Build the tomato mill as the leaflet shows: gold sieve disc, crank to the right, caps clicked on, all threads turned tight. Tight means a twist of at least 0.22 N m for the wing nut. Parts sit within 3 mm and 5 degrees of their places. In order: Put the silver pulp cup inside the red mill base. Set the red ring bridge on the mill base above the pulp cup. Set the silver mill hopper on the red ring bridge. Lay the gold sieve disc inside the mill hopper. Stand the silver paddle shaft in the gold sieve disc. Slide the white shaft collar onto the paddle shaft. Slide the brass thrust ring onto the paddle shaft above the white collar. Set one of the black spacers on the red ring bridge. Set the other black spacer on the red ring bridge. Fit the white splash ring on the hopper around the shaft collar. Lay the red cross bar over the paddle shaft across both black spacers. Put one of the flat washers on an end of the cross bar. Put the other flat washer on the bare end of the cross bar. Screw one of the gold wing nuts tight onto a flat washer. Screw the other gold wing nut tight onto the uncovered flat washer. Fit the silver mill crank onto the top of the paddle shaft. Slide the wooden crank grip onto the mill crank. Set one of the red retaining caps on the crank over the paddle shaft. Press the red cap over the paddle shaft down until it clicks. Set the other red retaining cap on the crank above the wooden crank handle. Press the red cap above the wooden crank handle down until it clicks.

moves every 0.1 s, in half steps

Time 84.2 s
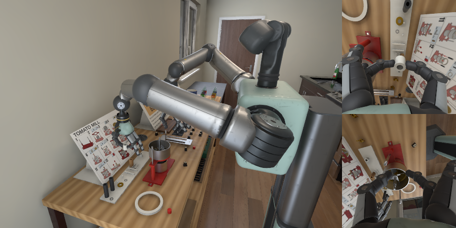C521 R501608478501600499588498452030t500475645i523601631m500522646r477601631e557513523 L445623452500600501406499534018t500521628i523419644m500485631r477419644e484534388

R552488551502534501500 L555414513i500502501r500503501e527434506
R552488551502534501500 L578438517e524444502
R551488548501534498500e558500527 L594462522i500503501e522456501
R541490540501528498500e549490515 L602484524499500497500e518472506
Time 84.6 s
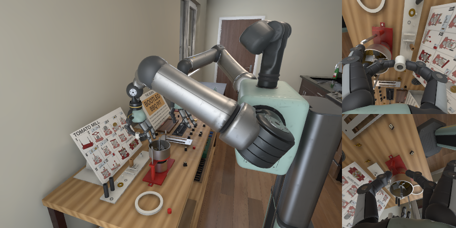C521 R513605491500600499570499429030t500475645i523601631m500522646r477601631e571514531 L464608458500600501406500534018t500521628i523422645m500485631r477422645e489520387

R530492529500520500500e536492509 L603498525e512488511
R514496512500510500500e516500505 L597506524
R504498500 L586506522
L565508515
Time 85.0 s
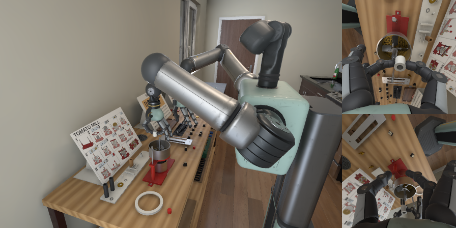C521 R516604494500600499565499424030t500475645i523601631m500522646r477601631e577514532 L484609463501600501406501534018t500521628i523422645m500485631r477422645e491519390

L542510508
L522508501499500497500
L508502498
hold
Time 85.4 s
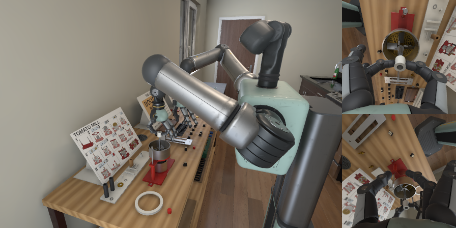C521 R516604494500600499565499424030t500475645i523601631m500522646r477601631e577513532 L488611464503600500406502534018t500521628i523422645m500485631r477422645e491520391

hold
hold
hold
L499498497
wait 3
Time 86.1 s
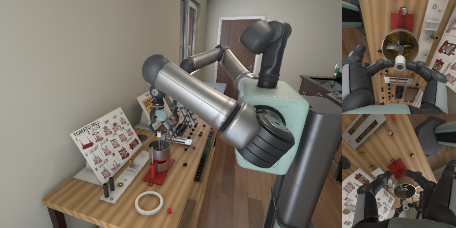C521 R516604494500600499565499424030t500475645i523601631m500522646r477601631e577513532 L488611464503600500406502534018t500521628i523422645m500485631r477422645e491520391

L502500497508500498500
L502504497513500494500
L501514494510500494500
L501526494
